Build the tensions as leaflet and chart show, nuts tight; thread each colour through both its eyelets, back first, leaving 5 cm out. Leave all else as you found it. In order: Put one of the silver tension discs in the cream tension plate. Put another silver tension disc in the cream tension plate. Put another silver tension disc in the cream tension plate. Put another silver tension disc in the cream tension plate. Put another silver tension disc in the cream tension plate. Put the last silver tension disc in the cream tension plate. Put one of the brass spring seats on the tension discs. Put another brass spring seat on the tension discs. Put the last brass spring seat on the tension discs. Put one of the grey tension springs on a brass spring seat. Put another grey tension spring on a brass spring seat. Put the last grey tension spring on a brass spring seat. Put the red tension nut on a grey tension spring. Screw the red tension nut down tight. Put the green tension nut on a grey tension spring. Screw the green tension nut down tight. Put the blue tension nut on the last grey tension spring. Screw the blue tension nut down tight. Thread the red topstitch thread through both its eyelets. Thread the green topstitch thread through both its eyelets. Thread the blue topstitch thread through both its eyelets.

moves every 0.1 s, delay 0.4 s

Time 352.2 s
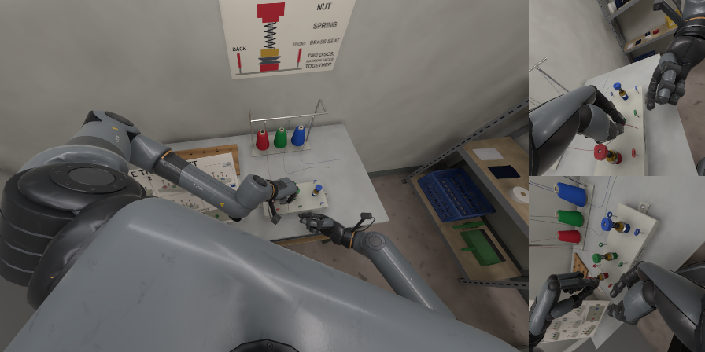C562 R536657289402495518504587549004t517532624i525562625m506544575r487540566e601598188 L522657306505600496418502442000t516458623i524449625m506456569r487459561e418578317 E522562

R491510498484511501500 L501499501508512512500
R491510498484511501500 L501500501508512512500
R492510498484511501500 L500501501508512511500
R491509499484511501500 L500501501508512511500
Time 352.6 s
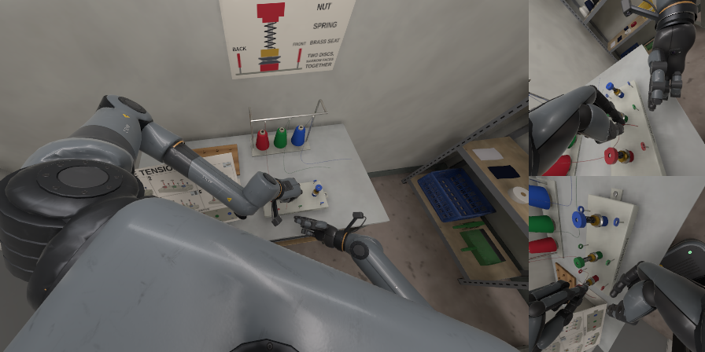C562 R532662288406499533508596526004t517532624i525562625m506544575r487540566e598600186 L522657307490599509409494460000t516458623i524449625m506456569r487459561e426573323 E522562

R491508499485512501500 L499504501508512510500
R491507500485512500500 L498509503506508507500
R491506500485512500500 L496513504503504504500
R491504502486512500500 L495516505501502502500
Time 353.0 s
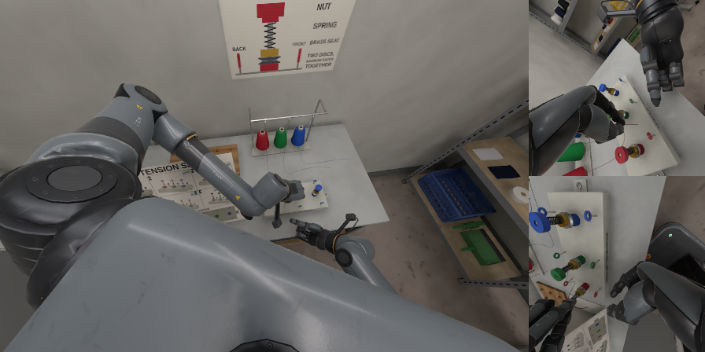C562 R529666288412507547508600501004t517532624i525562625m506544575r487540566e590604184 L521657308476594524405482476000t516458623i524449625m506456569r487459561e435571328 E522562

R490503504487511500500 L494516505e500503499
R487504508492507500500 L496510503
R485505511
R491503508
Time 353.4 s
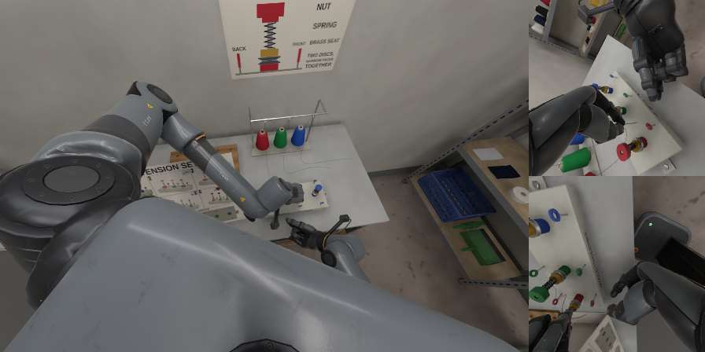C562 R526669289422518560506597478004t517532624i525562625m506544575r487540566e579608182 L520662310471590532405476483000t516458623i524449625m506456569r487459561e438572328 E522562

R497500503
hold
hold
R500500500
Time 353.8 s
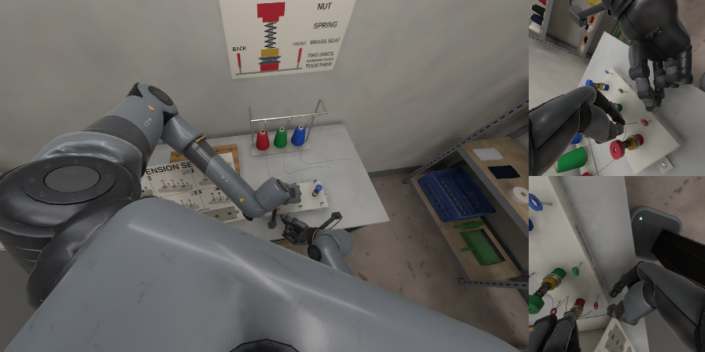C562 R521671292426523563504595470004t517532624i525562625m506544575r487540566e573612184 L519664311471590532404476483000t516458623i524449625m506456569r487459561e438572328 E522562

L500500501
L499502501
L497506500
L497507498
L498504496
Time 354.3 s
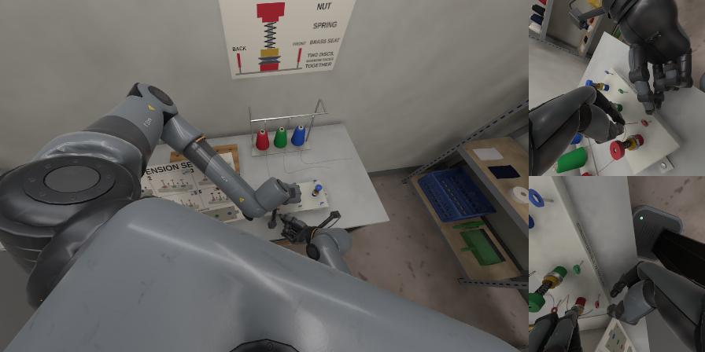C562 R521671293426523563504595470004t517532624i525562625m506544575r487540566e573612185 L519664311471590532404476483000t516458623i524449625m506456569r487459561e438572328 E522562

L499503495
L500502495
L500503497
L500504498
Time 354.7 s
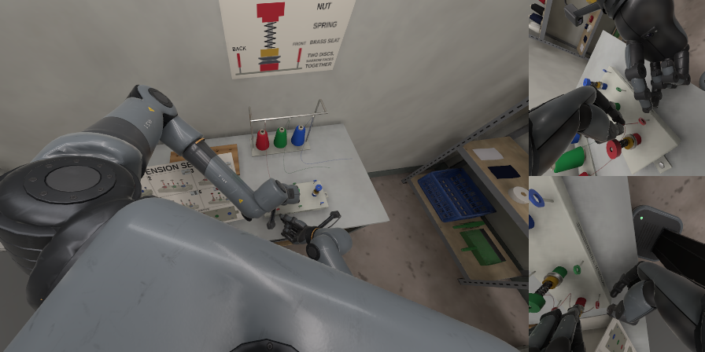C562 R521671293426523563504595471004t517532624i525562625m506544575r487540566e573612185 L518666311471590532404476483000t516458623i524449625m506456569r487459561e437574327 E522562

L500505499
L499505499
L498506497
L498507496
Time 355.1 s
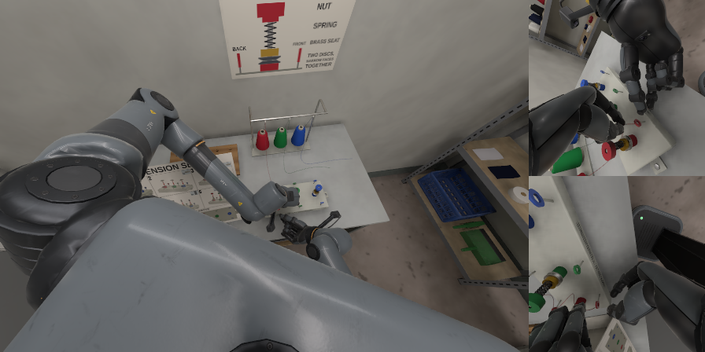C562 R521671293426523563504595471004t517532624i525562625m506544575r487540566e573612185 L518668309471590532405476483000t516458623i524449625m506456569r487459561e438575327 E522562

L498507495
L497507494
L497506495
hold
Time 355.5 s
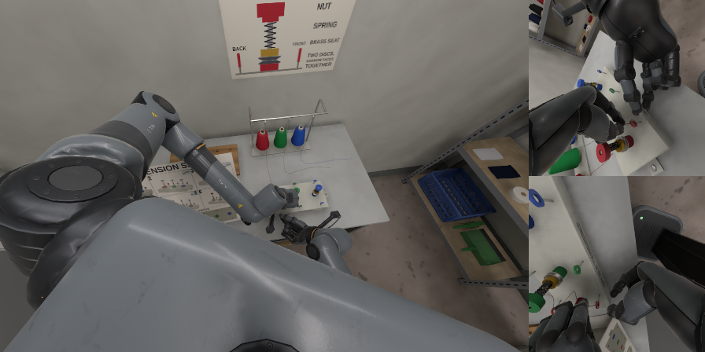C562 R521671293426523563504595470004t517532624i525562625m506544575r487540566e573612185 L517670308471590532405476483000t516458623i524449625m506456569r487459561e438577326 E522562

L500501499
hold
hold
hold
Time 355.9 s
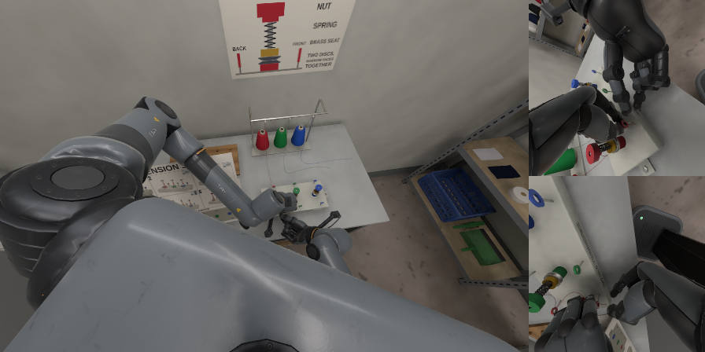C562 R521671293426523563504595471004t517532624i525562625m506544575r487540566e573612185 L516673306471590532404476483000t516458623i524449625m506456569r487459561e437579325 E522562

R496501506499500505500
R493501511499501509500
R492502512499501508500
R491503509500500505500
R491503507
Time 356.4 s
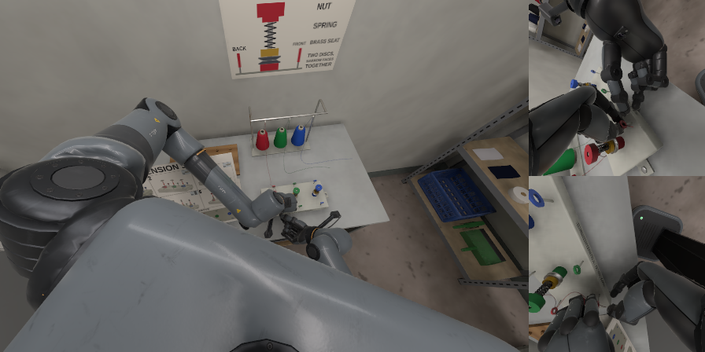C562 R520671294425521563501595470004t517532624i525562625m506544575r487540566e573613186 L516673306471590532404476483000t516458623i524449625m506456569r487459561e438579325 E522562

R491503506500500501500
R494501504t500499500
Rt500498500 L500500499
hold
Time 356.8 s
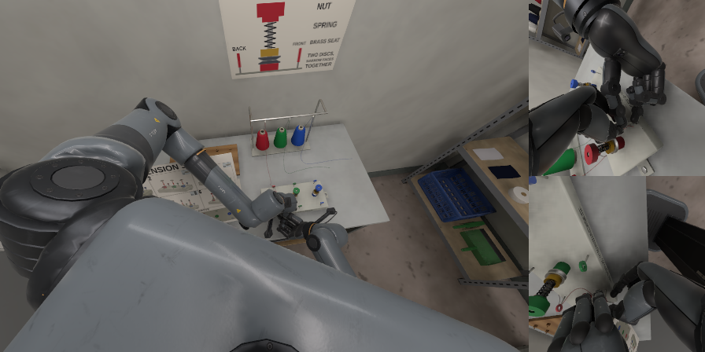C562 R516672298424515564493595470004t517532624i525562625m506544575r487540566e572615190 L516673306471590532404476483000t516458623i524449625m506456569r487459561e437579325 E522562

Rt500502500i500497500
Rt500504500i499495500
hold
Rt500504500i499494500
Rt500504500i499494500
hold
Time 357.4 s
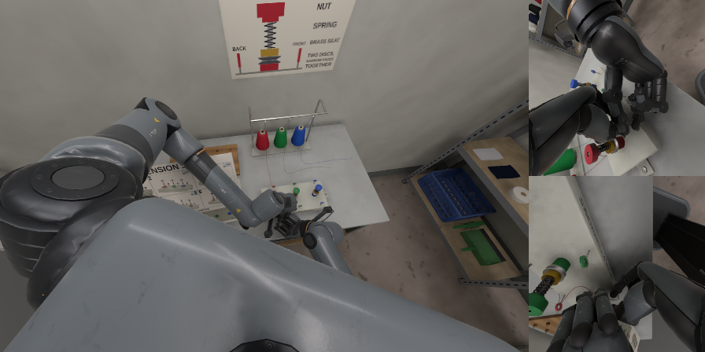C562 R515672299424514564492595470002t516533623i525559625m506544575r487540566e571616191 L516673306471590532404476483000t516458623i524449624m506456569r487459561e437579325 E522562

Rt501504500
Rt501504500
Rt501503499i500494498m500500499r500500499
Rt500503499i499493498m500500497r500500497
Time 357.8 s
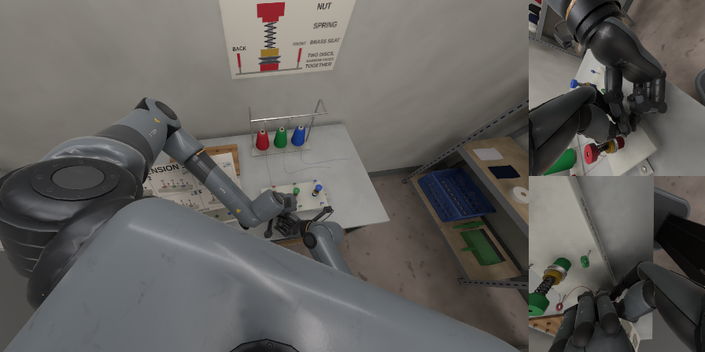C562 R515672299424514564492595470000t516538623i524553626m506544575r487540566e571616191 L516673306471590532404476483000t516458623i524449624m506456569r487459561e437579325 E522562

Rt500503499
R500500500m500500497r500500497
Ri500495498m500500497r500501498
Rm500500497r500501498 Lt501500500i500501500m500500501r500500501
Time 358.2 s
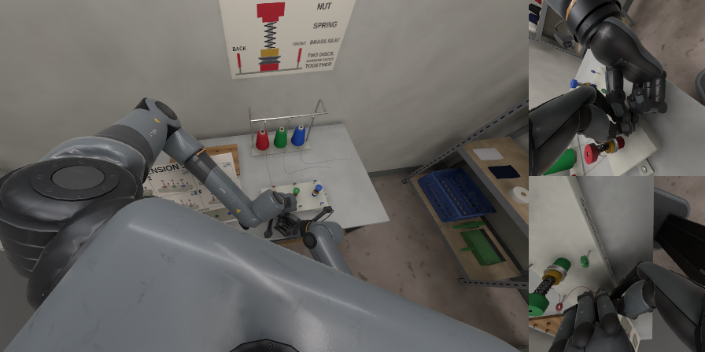C562 R515672299424514564492595470000t517541623i524551625m506544574r487540566e571616191 L516673306471590532404476483000t516458623i524449624m506456569r487459561e437579325 E522562

Lt501505501i500495501m500500504r500501503
Rt502505499i500495499 Lt501509501i501491501m500500505r500501505
Lt501509500i501489500
Li501493500m500500502
Lt500503500i500497500m500500501
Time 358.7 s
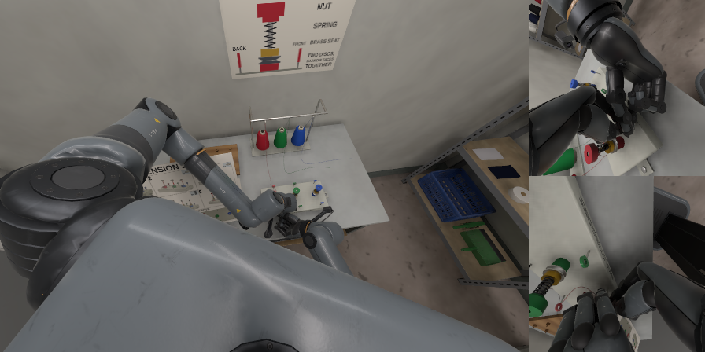C562 R515673299424514564492595469000t516539624i524548624m506544569r487541562e571616191 L516673306471590532404476483000t516459623i524449625m506456570r487459562e437579325 E522562

R500500500 Lt500501500
R500500499t501504499 L500499499i500501500
R501500493 L502492497
R503500486 L505484494e504493504
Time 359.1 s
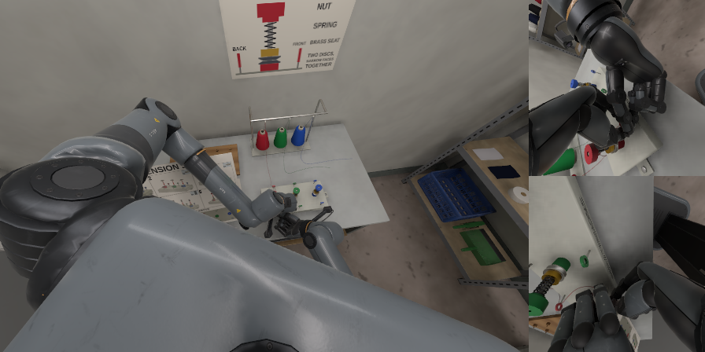C562 R515672299424514564492595470000t516541624i524549624m506544569r487541562e571616191 L516673306471590532404476483004t517468623i525439625m506456575r487460566e437579325 E522562

R503500481 L506479493e506492505
R503499481 L506480492e505494504
R502500482 L504487495
R502499485
R501500491
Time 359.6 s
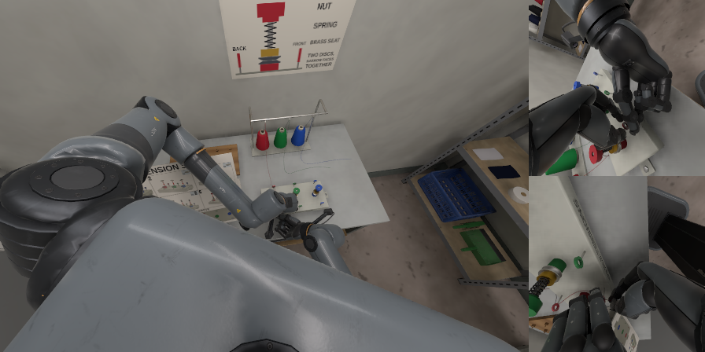C562 R516673295424514564493595470000t515540624i524549624m506544569r487541562e572614187 L517669304472590532404476483003t517468623i525440625m506456575r487460566e439577326 E522562

hold
hold
hold
hold
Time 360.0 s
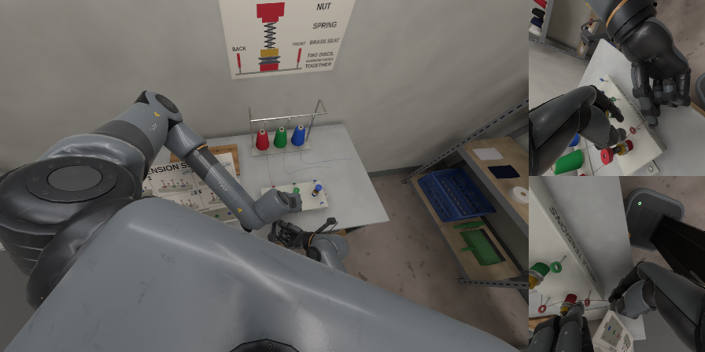C562 R517672288424515564493595470000t515540624i524549624m506544569r487541562e572611182 L519664303471590532404476483003t517468623i525440625m506456575r487460566e439576327 E522562

hold
hold
hold
hold
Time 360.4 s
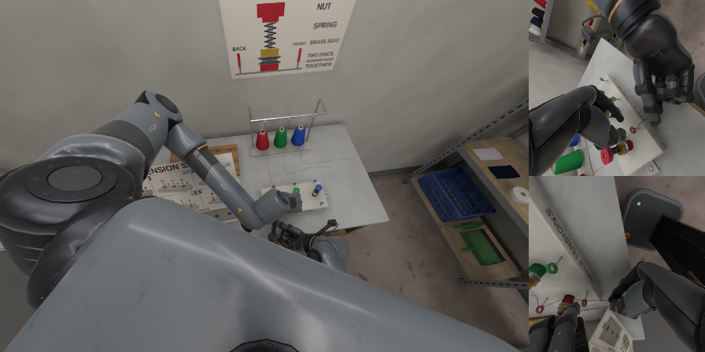C562 R516672287424514564493595470000t515540624i524549624m506544569r487541562e572611181 L519664303471590532404476483003t517468623i525440625m506456575r487460566e439576327 E522562

hold
hold
hold
hold
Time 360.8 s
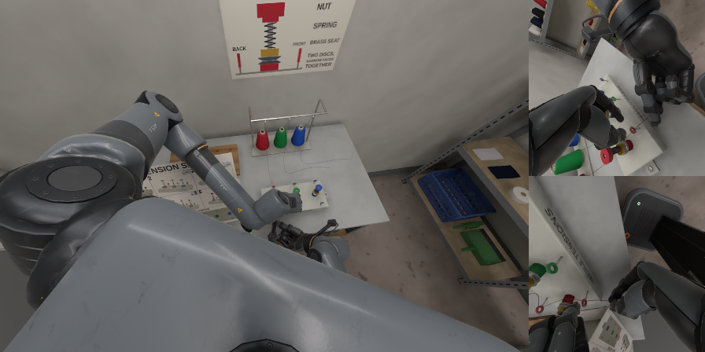C562 R516672287424514564493595470000t515540624i524549624m506544569r487541562e572611182 L519664303471590532404476483003t517468623i525440625m506456575r487460566e439576327 E522562

hold
hold
hold
hold
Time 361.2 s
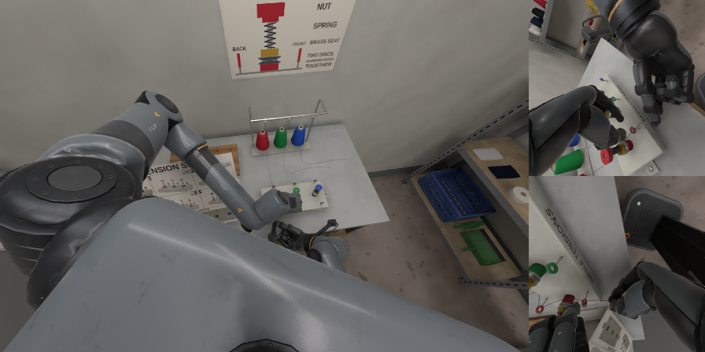C562 R516672287424514564493595470000t515540624i524549624m506544569r487541562e572611182 L519664303471590532404476483003t517468623i525440625m506456575r487460566e439576327 E522562

hold
Ri500496499 L503491496
R501499499t501499499i500501500m500500502r500499501 L506482493501500499500
R506498495t501493500i501510501m500500505r500499504 L508479494506502495500
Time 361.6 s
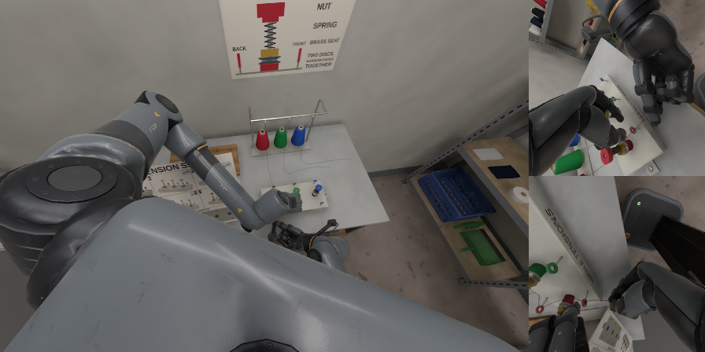C562 R516672287424514564493595470000t515540624i524549624m506544569r487541562e572611182 L519664303471590532404476483003t517468623i525440625m506456575r487460566e439576327 E522562

R512498490t501490500i501511500m500500506r500499505 L510481497511503490500t500503501i500497500
R515498487t501491500i501513500m500500504e513490490 L513483500512503488500t500507501i501493500e502503499
R516496488501500500500t501500500i500503500e514488490 L516483504513504488500t500506500
R517491496506499498500t500498500i500504500e514489492 L520483509514504488500
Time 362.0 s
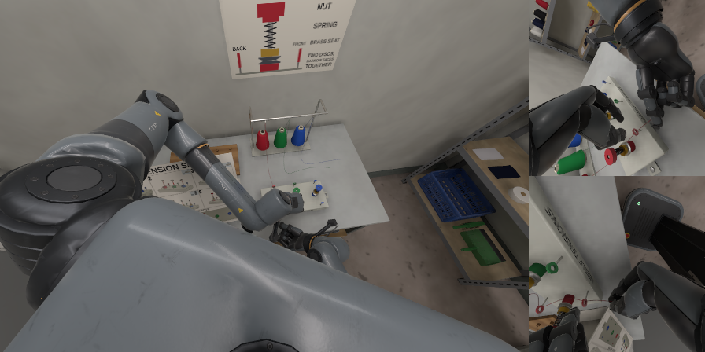C562 R517672287424514564493595470000t516540623i524549624m506544570r487541562e573610181 L521659301473590534404478483003t517468623i525440625m506456575r487460566e440576327 E522562

R517484504511497496500t500493500i501507500e514490494 L521483511513504488500
R519481509515496495500t500486500i501514500 L522481512513504488500t500501500
R519479512517495496500t500483500i502517500 L523479512513504489500
R519479513518495496500t500482500i502518500 L523475511514504489500
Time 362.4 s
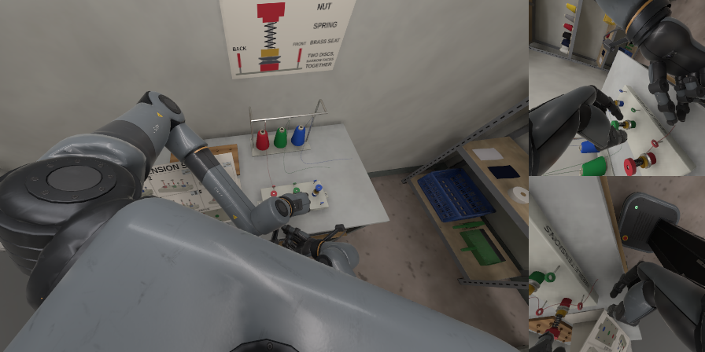C562 R523670283424514564493595471003t517532623i525560625m506544575r487540567e579606177 L527651303491585552401498486012t517473624i525434625m506456575r487460566e442577327 E522562

R519479514518495496500t500481500i502518500 L523472510514503489500
R517480516518495496500t500485500i501514500 L523469508514503488500e514497503
R515481518518495496500 L523467506514503488500e516495504
R514483519518495496500 L522464503514503489500e516496503
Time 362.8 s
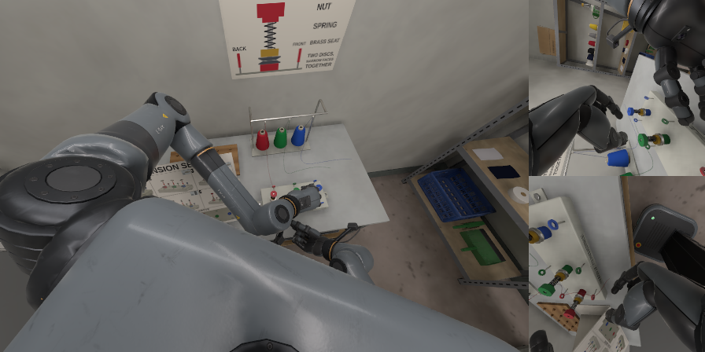C562 R531661287421505561501600494024t517518624i526575625m506544575r487540567e586601176 L538642308508573567402517493013t517475624i525433625m506456575r487460566e445577327 E522562

R513484521518495496500 L522462499514503489500e518496502
R512485523518495496500 L522461494514502489500e521498501
R510485525518495495500 L522460491514502489500e524499499
R509487527517495494500 L523462488514502489500e526500498
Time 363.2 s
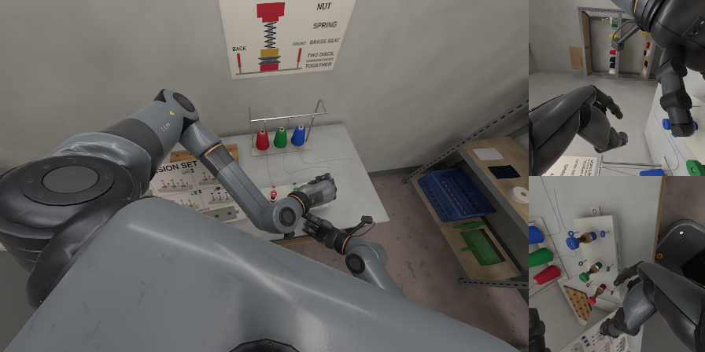C562 R538652294416494554507597521049t517501624i528591625m506544575r487540567e595598180 L549627312523555580406534503014t517475624i525433625m506456575r487460566e451575329 E522562

R507488529517495494500 L523464485514502489500e529500496
R505490530517495494500 L524467482514502489500e531501494
R503491531517496493500 L524470482514502490500e532500493
R502492533517496492500 L520477485511501492500e526499494
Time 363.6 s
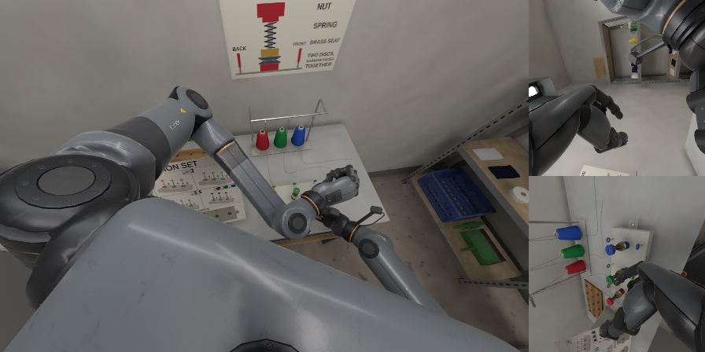C562 R543645304411487545511587547050t517501624i528591625m506544575r487540567e601598189 L559609310533532589413547515014t517475624i525433625m506456575r487460566e461575329 E522562

R500493534517496491500 L514484489507501494500
R498495535517497491500 L507492494504501497500
R497496537516498490500
R495498537516498490500
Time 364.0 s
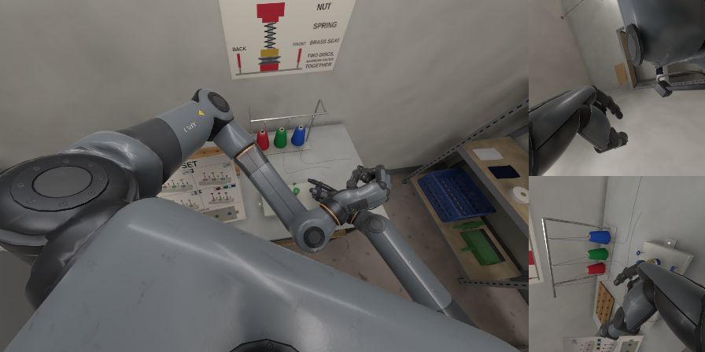C562 R545641317407486535515571569050t517501624i528591625m506544575r487540567e600604200 L570594303539508592422556528014t517475624i525433625m506456575r487460566e474575326 E522562

R494499536516498489500
R493501536515499489500 L500500500
R492501535515500488500
R490502532515501488500
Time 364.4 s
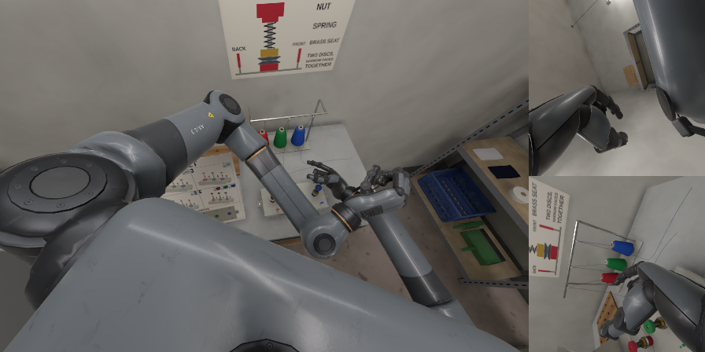C562 R544639333404491527520549585050t517501624i528591625m506544575r487540567e594611213 L572591300539502592424557532014t517475624i525433625m506456575r487460566e477575325 E522562

R489503530515501488500
R487503526514501488500
R486502520512502489500
R492501511507502493500
